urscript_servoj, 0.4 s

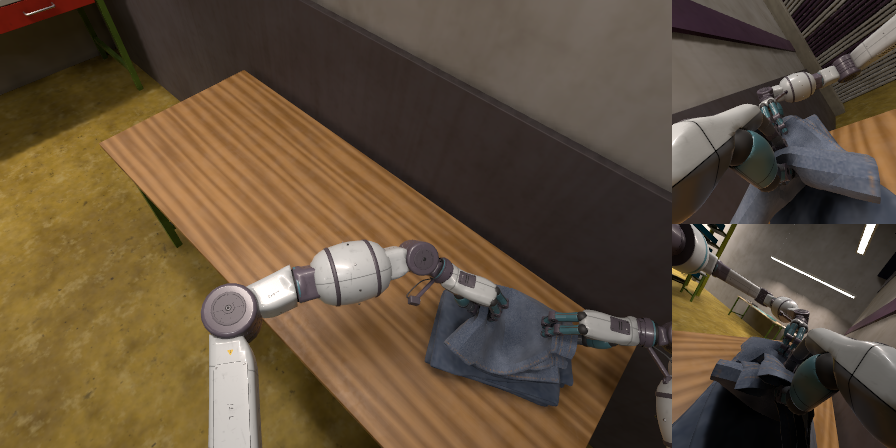R joints 111 47 -58 72 137 -83 -70, 818 -222 185, -4 50 -86, -8 86 50, 9, tips 24 47 151, 28 77 155, 5 77 154. L joints -48 141 86 90 148 -40 -61, 798 -47 189, 5 -50 -86, -8 86 -51, 9, tips 20 -44 152, 30 -73 154, 6 -74 154. Torso joints 277. Base. Camera 311 192 1102, 52 20 -83, 40 -91 3
servoj([1.9317, 0.8166, -1.0046, 1.2498, 2.3873, -1.4555, -1.2196]) # right
rq_move(235) # right
set_thumb([0.024, 0.047, 0.151]) # right
set_index([0.028, 0.077, 0.155]) # right
set_middle([0.005, 0.077, 0.154]) # right
servoj([-0.8406, 2.4604, 1.5091, 1.5695, 2.5789, -0.7001, -1.0575]) # left
rq_move(236) # left
set_thumb([0.020, -0.044, 0.152]) # left
set_index([0.030, -0.073, 0.154]) # left
set_middle([0.006, -0.074, 0.154]) # left
set_torso([0.277])
set_base([0.000, 0.000, 0.0000])

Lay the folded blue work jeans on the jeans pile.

servoj([1.8995, 0.8108, -1.0032, 1.2283, 2.3780, -1.4567, -1.2611]) # right
rq_move(255) # right
set_thumb([0.025, 0.070, 0.142]) # right
set_index([0.029, 0.054, 0.147]) # right
set_middle([0.006, 0.069, 0.151]) # right
servoj([-0.8832, 2.4485, 1.5140, 1.5650, 2.5765, -0.6995, -1.0982]) # left
rq_move(255) # left
set_thumb([0.024, -0.071, 0.142]) # left
set_index([0.029, -0.053, 0.146]) # left
set_middle([0.007, -0.064, 0.150]) # left
